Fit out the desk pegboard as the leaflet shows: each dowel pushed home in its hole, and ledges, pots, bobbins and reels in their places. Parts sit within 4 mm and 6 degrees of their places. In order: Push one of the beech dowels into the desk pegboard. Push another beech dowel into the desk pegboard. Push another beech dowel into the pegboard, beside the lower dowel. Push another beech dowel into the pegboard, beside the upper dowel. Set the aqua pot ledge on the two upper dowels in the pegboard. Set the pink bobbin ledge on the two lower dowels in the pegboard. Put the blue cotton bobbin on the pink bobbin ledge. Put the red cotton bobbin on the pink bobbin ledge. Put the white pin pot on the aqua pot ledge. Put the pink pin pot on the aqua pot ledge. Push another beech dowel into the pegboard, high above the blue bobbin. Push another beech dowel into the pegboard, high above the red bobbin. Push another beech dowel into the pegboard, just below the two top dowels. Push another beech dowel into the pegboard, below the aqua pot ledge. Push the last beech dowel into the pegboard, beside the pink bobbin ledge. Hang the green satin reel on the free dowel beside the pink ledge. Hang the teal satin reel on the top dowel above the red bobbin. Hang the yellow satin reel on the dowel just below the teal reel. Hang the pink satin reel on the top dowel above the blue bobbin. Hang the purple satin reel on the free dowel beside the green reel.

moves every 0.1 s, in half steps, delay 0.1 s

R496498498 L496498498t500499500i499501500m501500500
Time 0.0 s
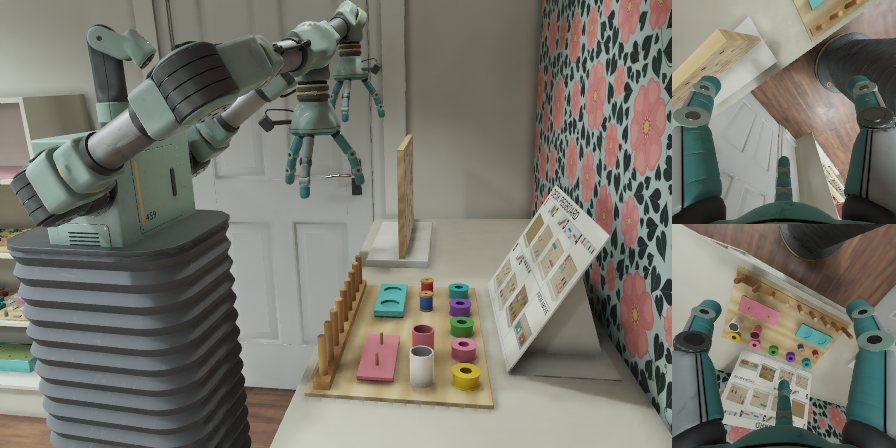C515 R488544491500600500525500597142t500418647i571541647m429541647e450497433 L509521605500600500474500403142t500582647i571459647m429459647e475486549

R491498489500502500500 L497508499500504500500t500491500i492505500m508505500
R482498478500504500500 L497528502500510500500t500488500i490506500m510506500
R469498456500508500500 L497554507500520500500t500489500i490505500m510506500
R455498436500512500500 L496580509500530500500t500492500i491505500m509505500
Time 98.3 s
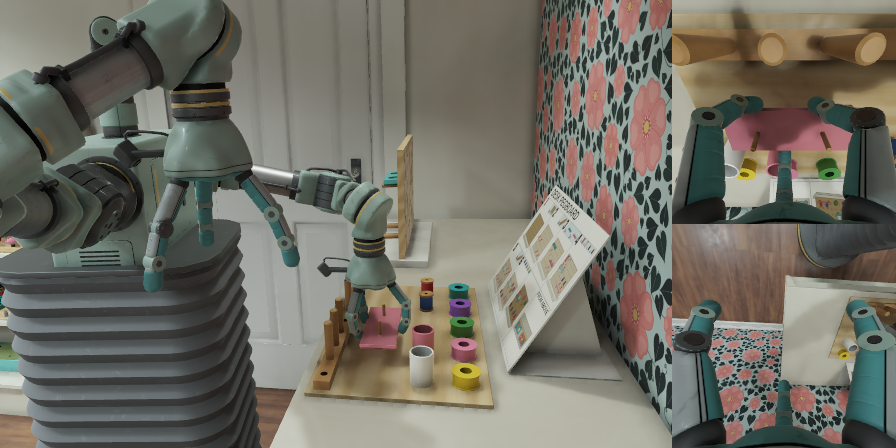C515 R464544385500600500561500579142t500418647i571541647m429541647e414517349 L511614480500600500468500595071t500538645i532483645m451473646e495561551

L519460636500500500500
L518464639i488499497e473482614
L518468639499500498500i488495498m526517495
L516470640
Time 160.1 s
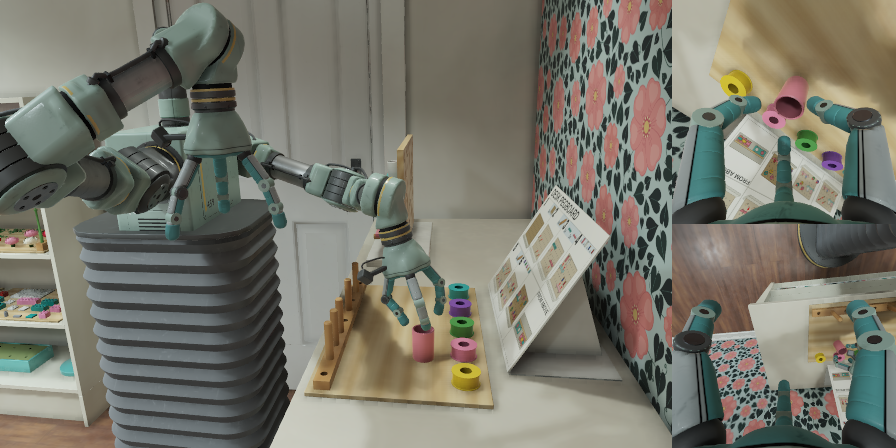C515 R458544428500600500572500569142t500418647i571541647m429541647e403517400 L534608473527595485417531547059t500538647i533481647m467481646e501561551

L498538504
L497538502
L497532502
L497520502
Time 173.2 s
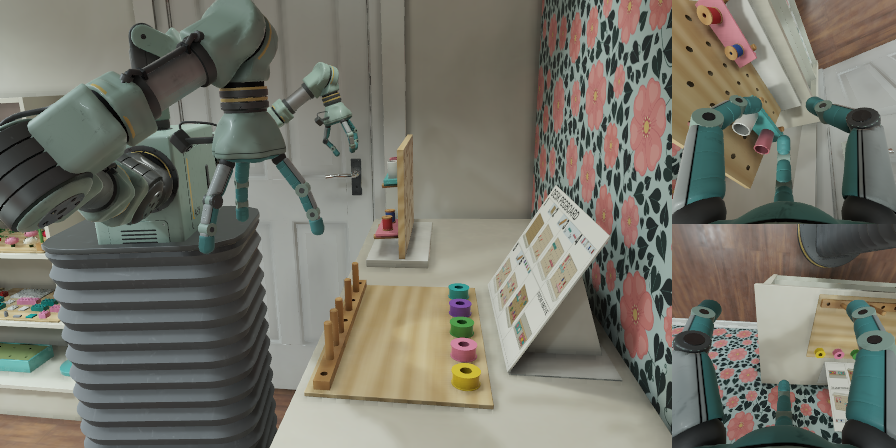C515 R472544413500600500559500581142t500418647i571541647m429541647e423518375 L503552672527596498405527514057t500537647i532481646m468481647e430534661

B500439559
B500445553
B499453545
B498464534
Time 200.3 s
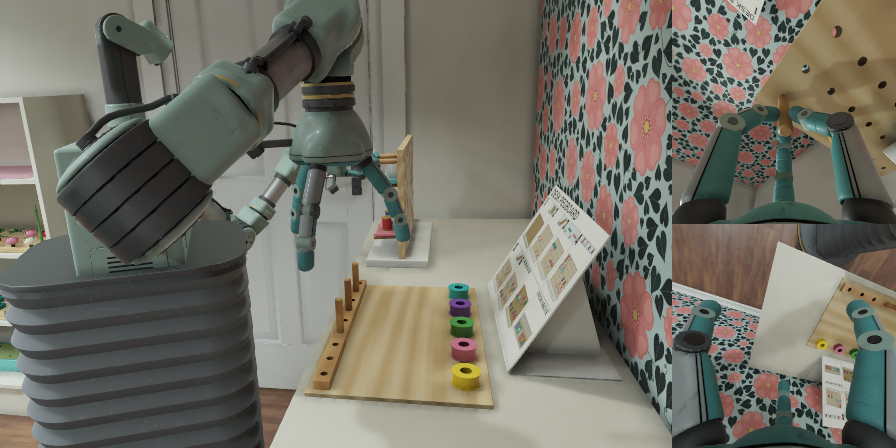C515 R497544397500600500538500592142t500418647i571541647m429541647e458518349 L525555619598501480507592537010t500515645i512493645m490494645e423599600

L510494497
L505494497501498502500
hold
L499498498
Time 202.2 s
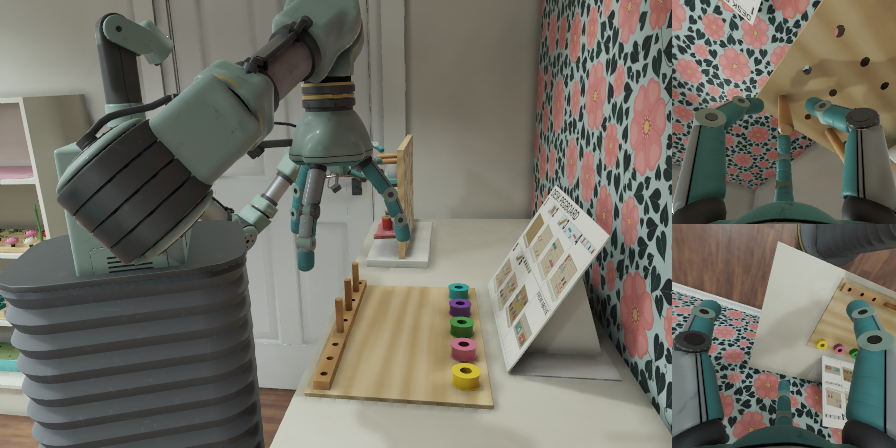C515 R497544397500600500538500592142t500418647i571541647m429541647e458518349 L527555618598503482504592538055t500536647i530483646m469482647e424599600

hold
L489498502
L478498502
L456496505e472506503
L437496503503502501500e456508505
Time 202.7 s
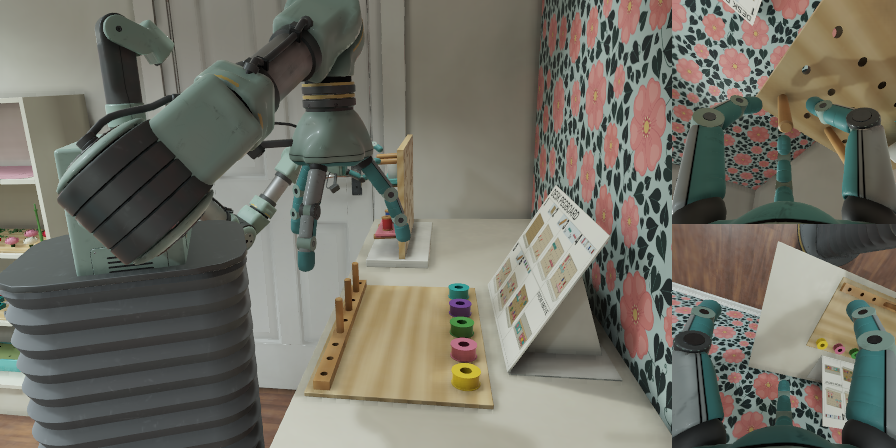C515 R497544397500600500538500592142t500418647i571541647m429541647e458518349 L525555618598503482504592538057t500537647i532482646m468482647e423599601

L425500492508504502500
L423502474515506505500
L439504453520512514500
L460504433523516523500
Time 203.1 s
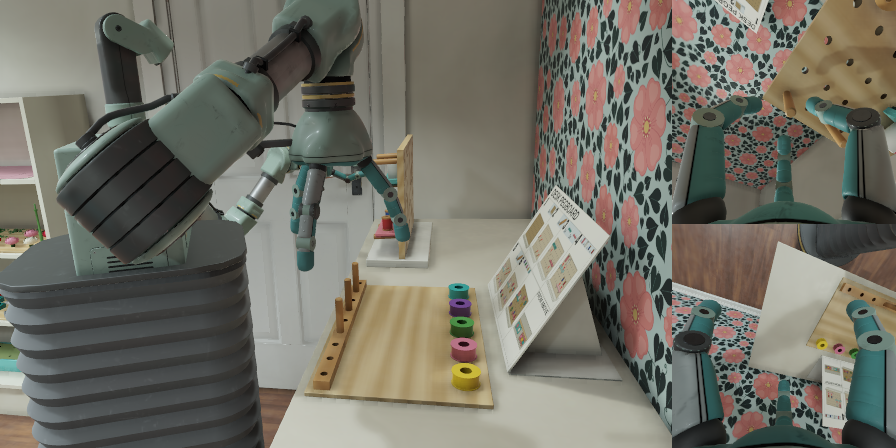C515 R496544397500600500538500592142t500418647i571541647m429541647e458518349 L514555617598505480504591542057t500537647i532482646m468482647e414600602

L487506417523522530500
L508508404521524534500e500434551
L522510393518526538500e525428550
L530512384517524539500e546424545
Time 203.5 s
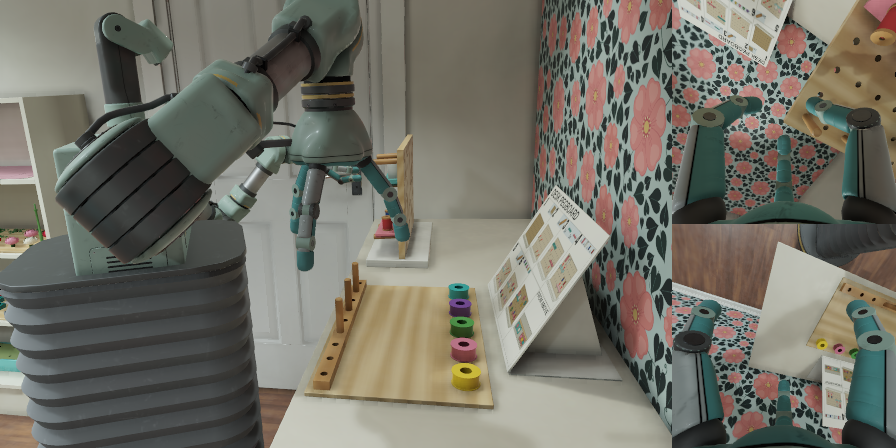C515 R496544397500600500538500592142t500418647i571541647m429541647e458518349 L512557603593524471495584554057t500537647i532482646m468482647e408593609

L532514375517522539500e562424537
L530518372515520540500e578428525
L527520370514520538500e592436510
L522524366514518538500e601444497
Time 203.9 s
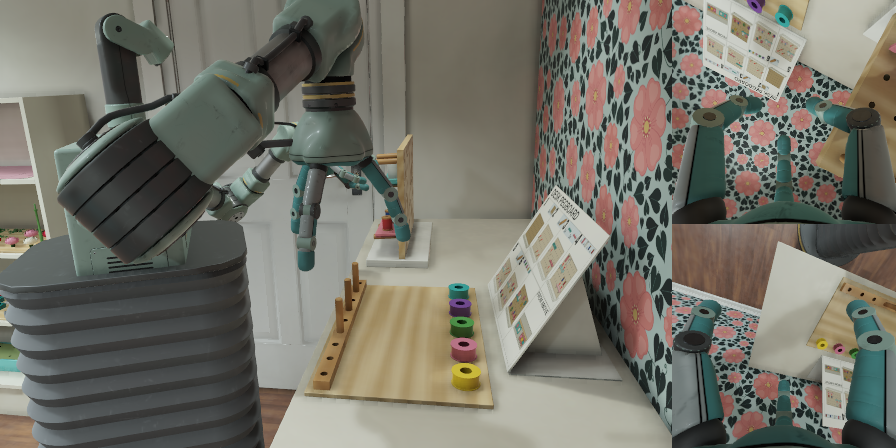C515 R497544398500600500538500592142t500418647i571541647m429541647e458518349 L516560585582544464485578561057t500537647i532482646m468482647e416582615

L513526363514516538500e607450487
L506530363514512538500e609452479
L495534363514510538500e606454471
L484538365515508537500e606458462
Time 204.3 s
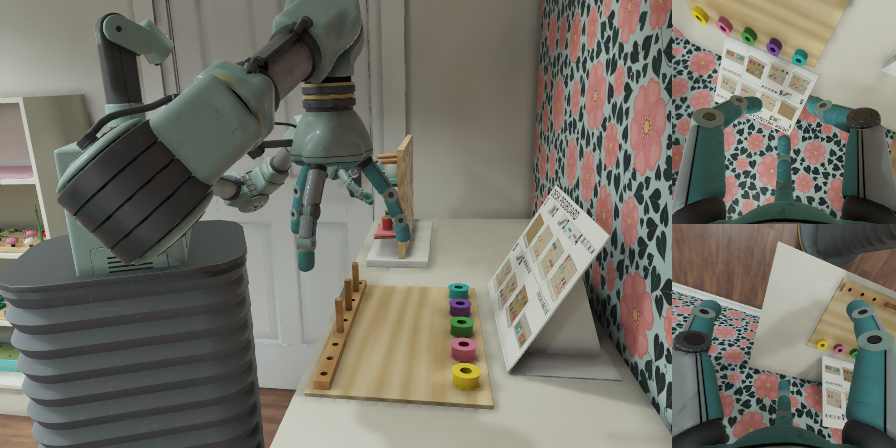C515 R497544397500600500538500592142t500418647i571541647m429541647e458518349 L519566560565565461474567570057t500537647i532482646m468482647e433573614

L472542368515506537500
L465544372517506536500
L457548374519504535500
L450550378520502537500
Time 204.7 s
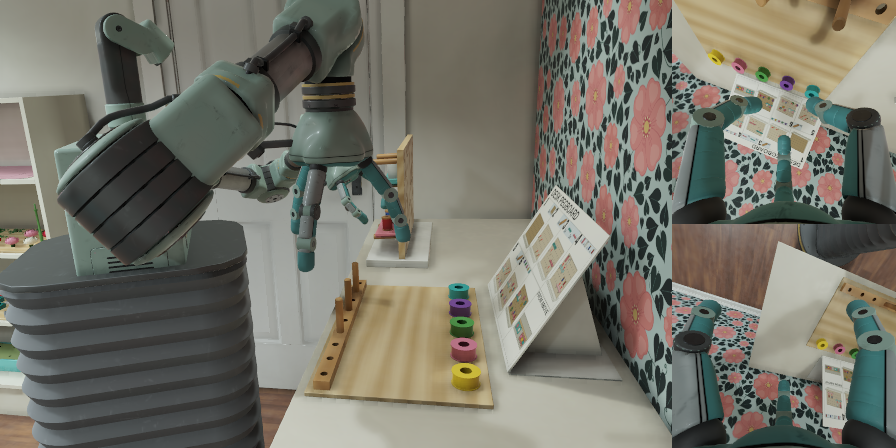C515 R497544397500600500538500592142t500418647i571541647m429541647e458518349 L514574539548581466464554576057t500537647i532482646m468482647e449566607

L447554380523502538500
L444558384523502538500e600454410
L445562386525502538500e598460399
L449566388527502537500e594466385
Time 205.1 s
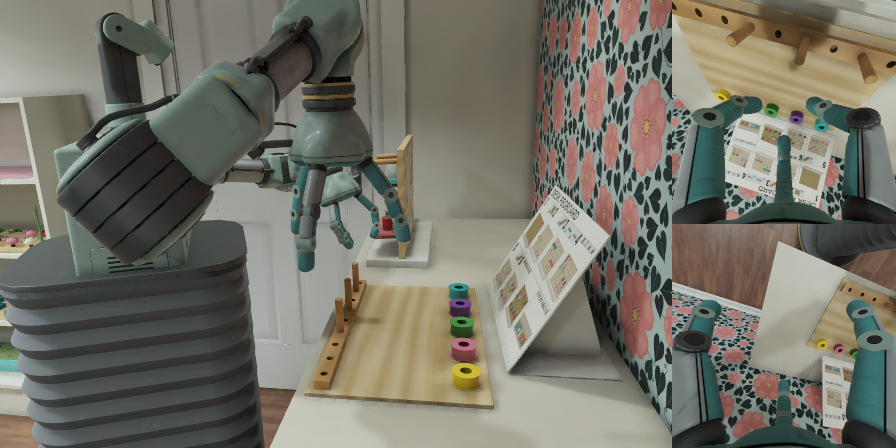C515 R497544397500600500538500592142t500418647i571541647m429541647e458518349 L505584519530593477456535583057t500537647i532482646m468482647e465557596

L454566392530502538500e588470375
L460566398529502536500
L469558414524502532500
L479548433520502525500
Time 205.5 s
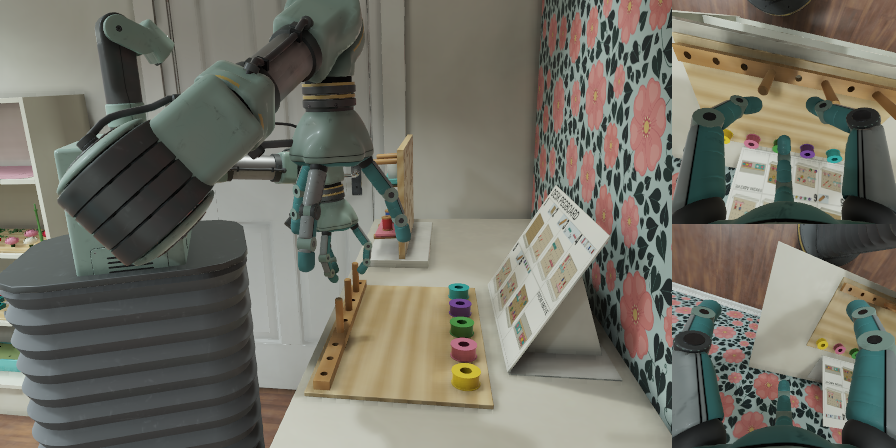C515 R497544397500600500538500592142t500418647i571541647m429541647e458518349 L497595502509599493452511587057t500537647i532482646m468482647e479551577

L488530461512500516500
L491514482
L495502496501500502500
hold
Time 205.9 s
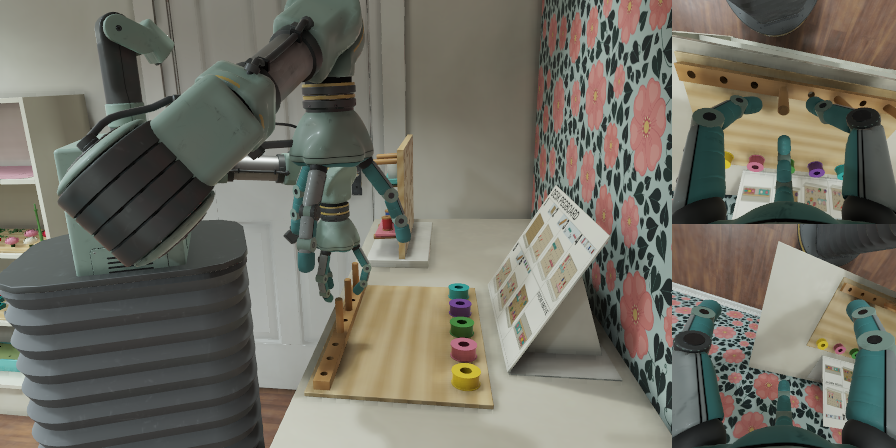C515 R497544397500600500538500592142t500418647i571541647m429541647e458517349 L495601495500600500451500587057t500537647i532482646m468482647e485550565

hold
hold
L497514499t500492500i493504500m507504500
L498530501t500488500i490506500m510506500
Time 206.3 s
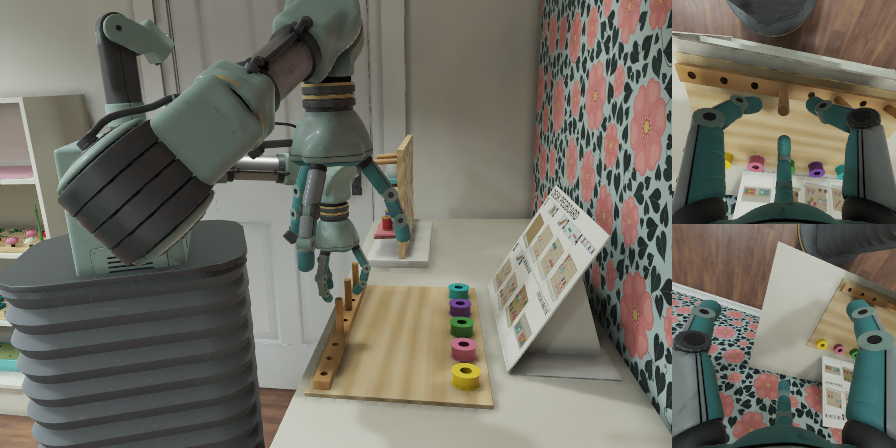C515 R497544397500600500538500592142t500418647i571541647m429541647e458518349 L495601495500600500452500588057t500537647i532482646m468482647e485550564

L497546502t500488500i490506500m510506500e492550495
L498548501t500488500i490506500m511506500e491554496
L498540501t500488500i490506500m511506500
L498526501500500500500t500498499i498501499m502501499
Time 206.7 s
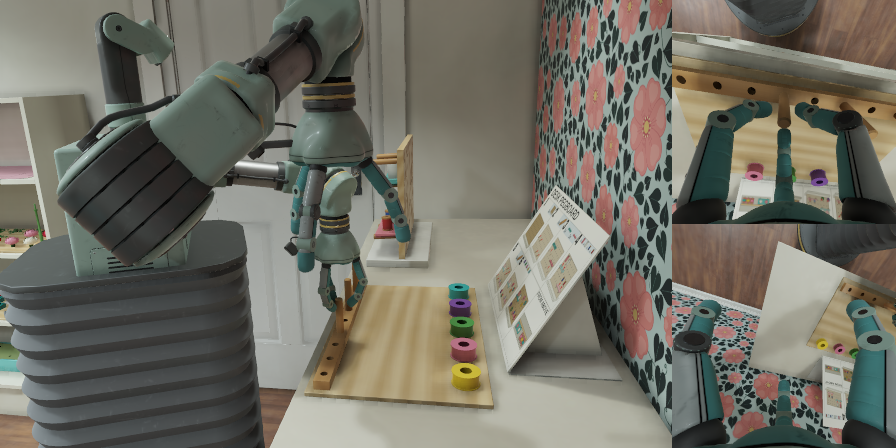C515 R497544397500600500538500592142t500418647i571541647m429541647e458518349 L495608495500600500452500588028t500521647i520489647m481489647e484556564

Lt500495498i493504497m507504497
L497502502t500499500i498501500m502501500
L497486502t500495499i495503499m506503499
L498468504t500493497i492504496m509505496
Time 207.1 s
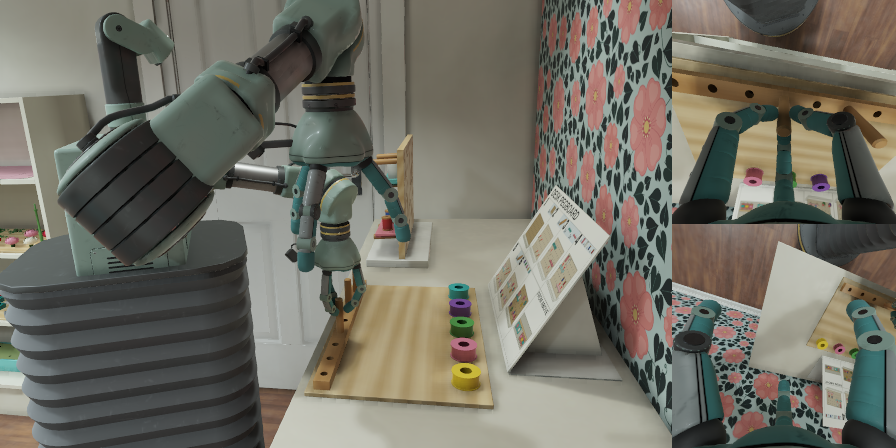C515 R497544397500600500538500592142t500418647i571541647m429541647e458518349 L495610495500600500452500588016t500516646i514492646m486492646e483560564

L501444513497500495500t500499501i499500501m501501501
L506426529494498490500t500499500i499501500m502501499e497450537
L513416553489498481500t500495498i493504497m507504496e481460565
L522414575483496475500t500491495i488507493m512507493e463478590
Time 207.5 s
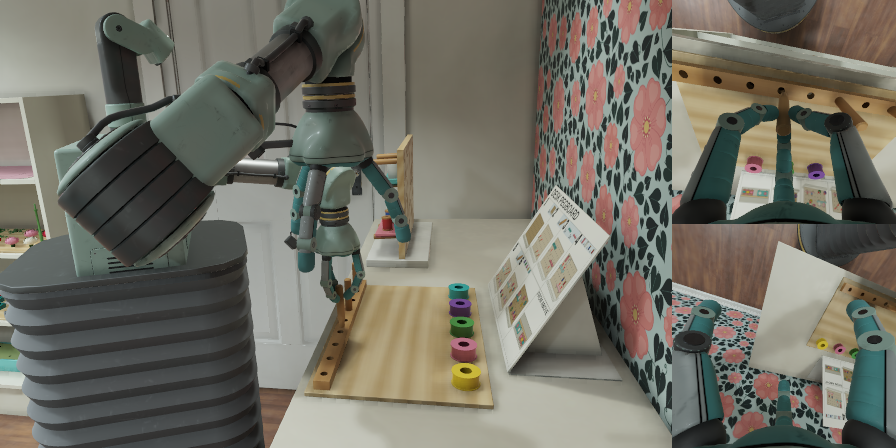C515 R497544397500600500538500592142t500418647i571541647m429541647e458518349 L496602497503600498451503587013t500515646i513492646m488493646e483554566

L536420595478498467500
L546432608476498461500
L554446617475498459500
L559458621477498458500
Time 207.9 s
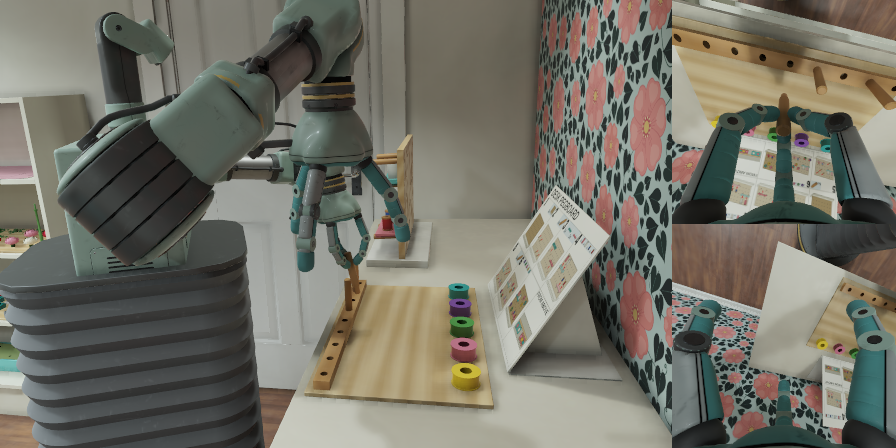C515 R497544397500600500538500592142t500418647i571541647m429541647e458518349 L502591510518598488452520585011t500513645i512493645m489494645e476552583

L559468628477498458500e395584589
L556474632480498459500e389590579
L549480639481498458500e381592567
L542484643484496458500
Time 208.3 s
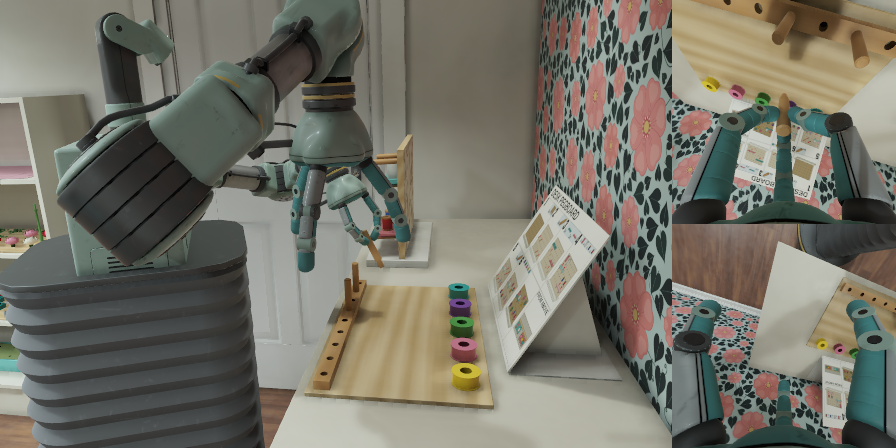C515 R497544397500600500538500592142t500418647i571541647m429541647e458518349 L514584532542587474459544580011t500513645i512493645m489494645e460564599

L529488646486496457500
L519488647487496459500
L505488649490494460500e369554539
L495486647490494460500e371546531
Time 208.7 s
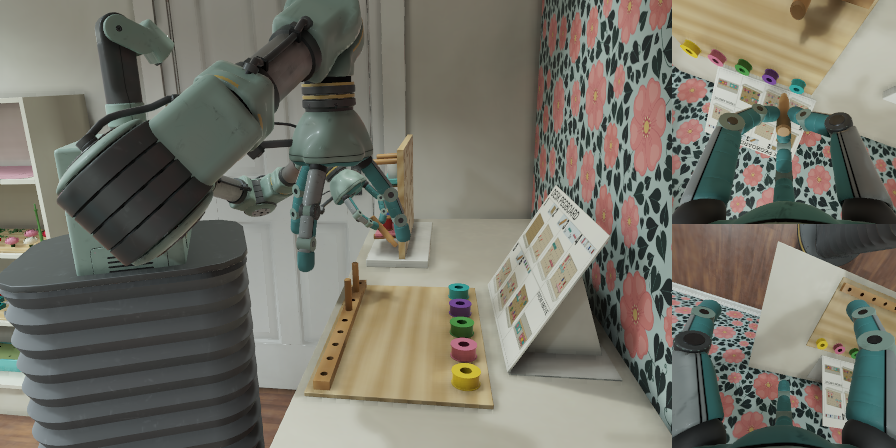C515 R497544397500600500538500592142t500418647i571541647m429541647e458518349 L520582555561572467470559574011t500513645i512493645m489494645e439575609

L486484646491492461500e373540523
L478482646491492461500e379532517
L473480645492490463500e388528507
L469480642492490463500e400532497
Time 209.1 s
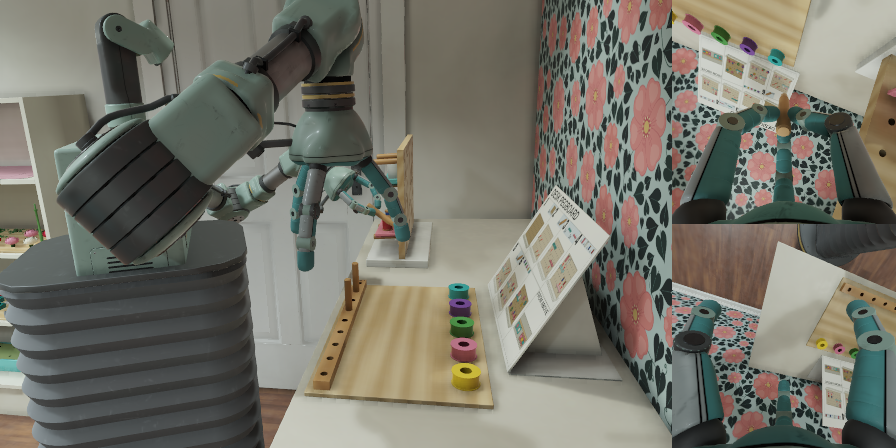C515 R497544397500600500538500592142t500418647i571541647m429541647e458518349 L519580576574558466479568570011t500513645i512493645m489494645e418582614

L466478642492488463500e417536487
L469478642491488461500e437542480
L475476641490486460500e462548472
L484476640489484458500e489550467
